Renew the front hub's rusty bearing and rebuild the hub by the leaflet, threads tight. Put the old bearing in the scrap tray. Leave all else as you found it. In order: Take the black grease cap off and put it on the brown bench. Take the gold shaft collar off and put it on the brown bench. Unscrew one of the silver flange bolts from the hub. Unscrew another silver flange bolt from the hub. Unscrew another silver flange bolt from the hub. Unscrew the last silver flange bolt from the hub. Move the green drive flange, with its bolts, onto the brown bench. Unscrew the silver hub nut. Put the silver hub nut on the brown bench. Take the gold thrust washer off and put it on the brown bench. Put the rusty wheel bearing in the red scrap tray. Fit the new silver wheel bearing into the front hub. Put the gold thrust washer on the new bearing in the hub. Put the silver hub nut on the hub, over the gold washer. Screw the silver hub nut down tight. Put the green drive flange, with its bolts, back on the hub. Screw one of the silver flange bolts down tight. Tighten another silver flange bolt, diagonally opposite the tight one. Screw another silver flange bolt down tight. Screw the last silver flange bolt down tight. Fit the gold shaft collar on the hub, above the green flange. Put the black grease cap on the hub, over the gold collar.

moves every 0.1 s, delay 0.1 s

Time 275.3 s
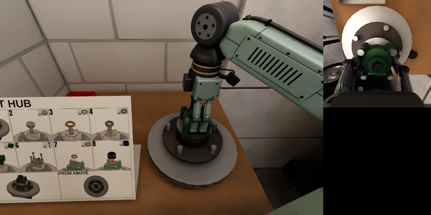C540 R525577331500600500499500600072e583548268

hold
R500499500
R500493500
R499486500
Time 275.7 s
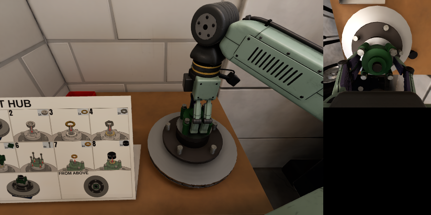C540 R525577331500600500499500600084e583548268

R499477500
R500473499500499500460e493485501
R503475497500497500460
R507482494500494500460
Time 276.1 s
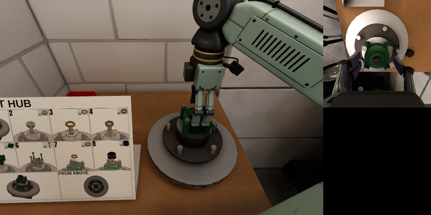C540 R525569331500600500498500600084e581544269

R512491489500489500460e503499487
R515499486500485500460e505499478
R516502485500484500460e504497474
R513502488500483500462e503499479
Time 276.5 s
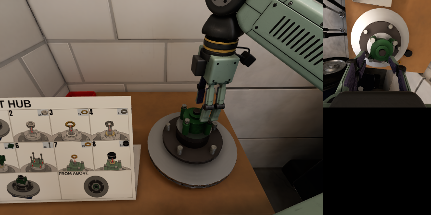C540 R530564327500600500484500599057e582543264

R508501493500470499500e501498487
R502501497500459499500e501501498
R500500499499469500500e500501502
R500500500
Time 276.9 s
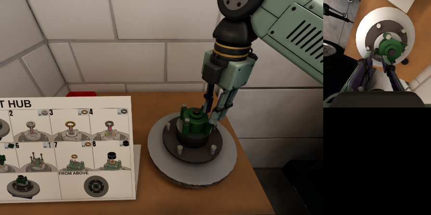C540 R533565323500600501446500584021e582543258

R500500500500498500500
hold
R500501500
R500507500
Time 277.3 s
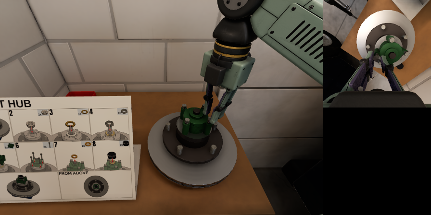C540 R533565323500600500436500577019e583543258

R500512500
R500512500
R500508501
R500504500
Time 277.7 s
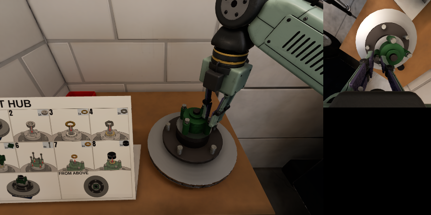C540 R533569323500600500436500577019e584545258

hold
R500500500
R500500500500500500488
hold
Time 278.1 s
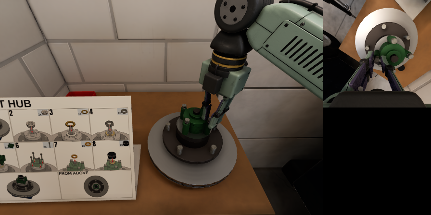C540 R533570323500600500436500577019e584546258

hold
hold
hold
hold
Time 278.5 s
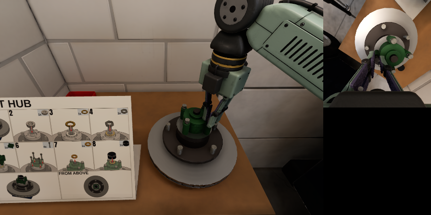C540 R533570323500600500436500577012e584546258

R500500499500504500500e499495496
R500500499500523500500
R501500499499544500500e495486489
R501500499499556500500e497494496
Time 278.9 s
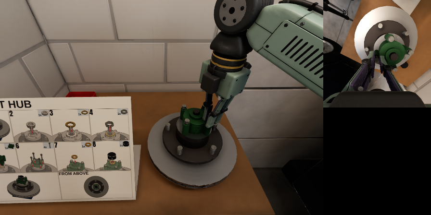C540 R533570323500600501454499589012e583544256

R500500499499559500500e499499500
R500500499500558500500e500500501
R500500499500558500500e500500500
R500500499499559500500e500499500
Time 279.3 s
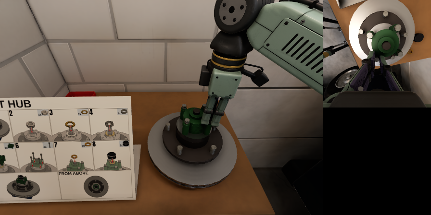C540 R533570323500600501534499594012e583542255

R500500499499555500500e499499500
R499500499500535500500
R499500499500514500500
hold
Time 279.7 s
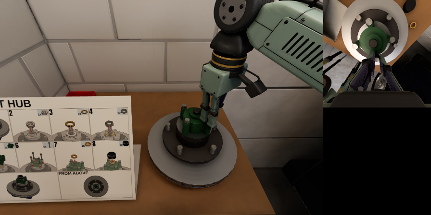C540 R533570323500600500583499556012e582541255

hold
R499500499500479501510e504511508
R499500499499458500507e505512510
R499500500500448500500e502505505
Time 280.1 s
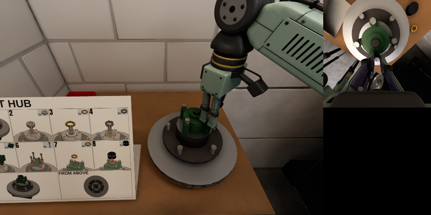C540 R533570323500600500571500571017e583543255

R500500500500447500500e500499500
R500500500500447500500e501502501
R500500500500448500500e501503502
R500500500500447500500e500501500
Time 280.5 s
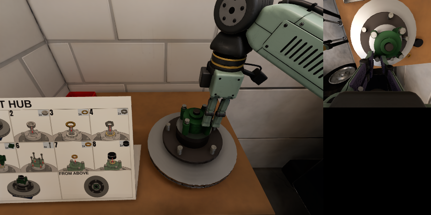C540 R533570323500600500502500600019e583544257

R500499500500447500500e500499499
R500500500500448500500e499496497
R500500500500448500500e500499499
R500500500500448500500e500501500
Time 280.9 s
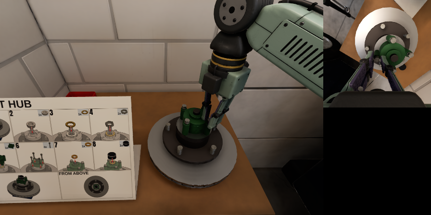C540 R533570323500600500433500574019e583544257

R500500500500447500500e500500500
R500500500500448500500e500499499
R500500500500451500488e502504503
R500500500500463500500
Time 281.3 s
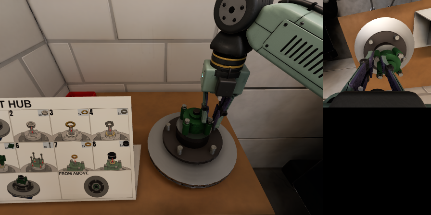C540 R533570323500600500400500508019e583544257

R500500500500481500500e502508506
R500500500500512500500e497492493
R500500500500539500500
R500500500500552500500e496487490
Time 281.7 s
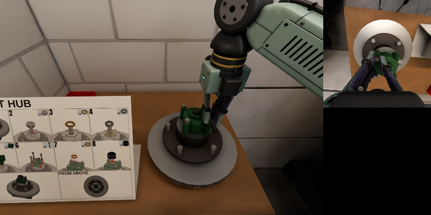C540 R533570323500600500400500499012e584545258

R500500500500554500500e499496497
R500500500500554500500e500501501
R500500500500554500500e500502501
R500500500500555500500e500500500
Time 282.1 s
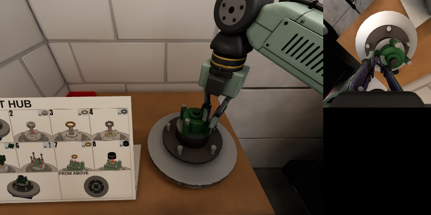C540 R533570323500600500428500570012e583542255

R500500500500555500500e500498499
R500500500500555500500e500500500
R500500500500554500500e500501501
R500500500500554500500e500501500
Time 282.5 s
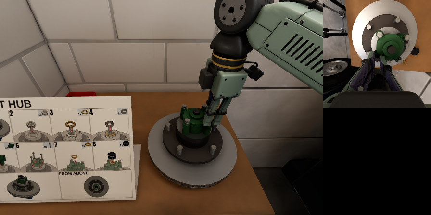C540 R533570323500600500500500600012e582542255

R500500500500555500500e500499499
R500500500500555500500e501501501
R500500500500550500500e501501500
R500500500500532500500
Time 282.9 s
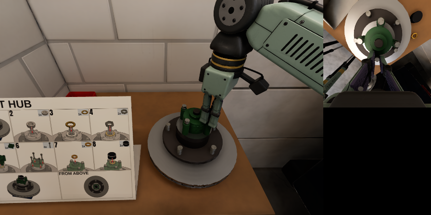C540 R533570323500600500570500571012e583542255

R500500500500514500500
hold
hold
R500500499500477500510e504511508
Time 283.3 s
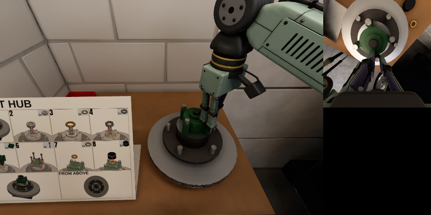C540 R533570323500600500583500555012e582541255

R500500499500455500507e505514510
R500500500500444500500e502506505
R500500500500445500500e499498499
R499500500500444500500e499498499
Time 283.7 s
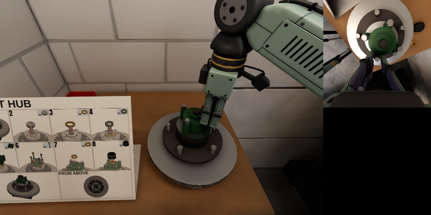C540 R533570323500600500536500593019e583545257

R500500500500445500500e501502502
R500500501500444500500e500500501
R500500500500444500500e500500500
R500500500500444500500e500500499
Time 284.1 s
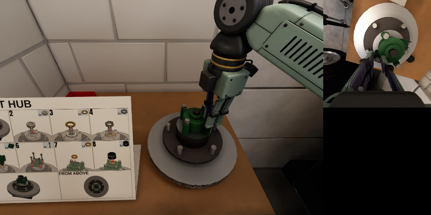C540 R533570323500600500457500590019e583545257

R500500500500445500500e500500500
R500500500500444500500e500498498
R500500500500444500500e500500500
R500500500500445500500e501503502
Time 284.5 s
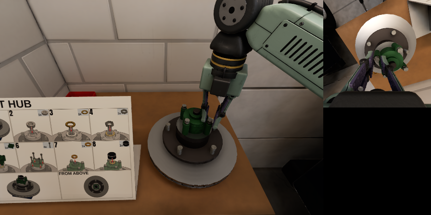C540 R533570323500600500405500532019e583544257

R500500500500448500488e504514510
R500500500500462500500
R500500500500481500500
R500500500500512500500e498491493
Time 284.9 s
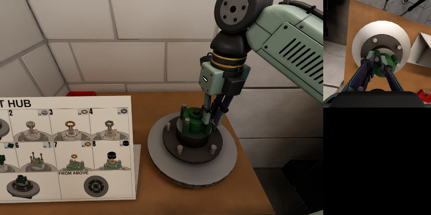C540 R533570323500600500405500469013e585549260

R500500500500541500500
R500500500500556500500
R501500500500558500500e496489491
R501500500500558500500e499498498
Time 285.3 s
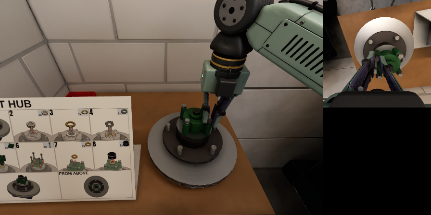C540 R533570323500600500403500525012e583543255

R501500500499558500500e500500500
R500500499499558500500e500500501
R500500499500558500500e500500500
R500500499500557500500e500500500
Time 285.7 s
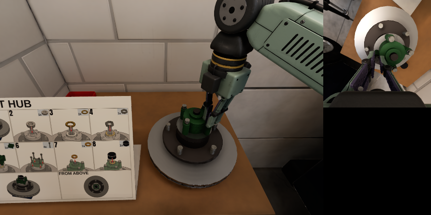C540 R533570323500600500454500589012e583542255

R500500499499557500500e500500500
R500500499499557500500e500501501
R500500499499558500500e500500500
R499500499500558500500e500499500
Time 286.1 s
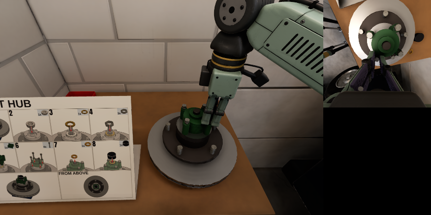C540 R533570323500600500535500594012e583542255

R499500499500555500500e500499500
R499500499500535500500
R499500499499512501500
hold
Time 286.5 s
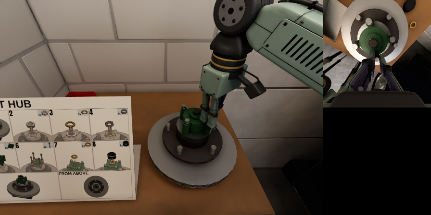C540 R533570323500600500583499556012e582542255

R499500499500500500500
hold
hold
R499500499500477500510e504511509
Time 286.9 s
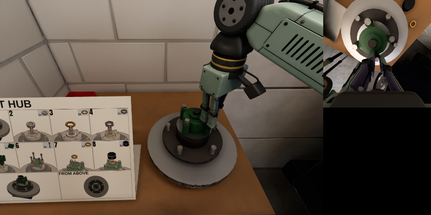C540 R533570323500600500584500555012e582542254

R499500499500454500507e504513511
R499500500499444501500e502506506
R500500500499444500500e499498499
R500500500500444500500e499498499
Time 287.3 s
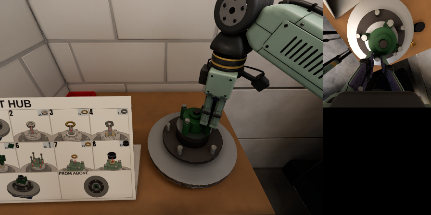C540 R533570323500600500537500593019e583545257

R500500500500444500500e501503502
R500500500500445500500e501501501
R500500500500444500500e500500500
R500500500500444500500e500499498
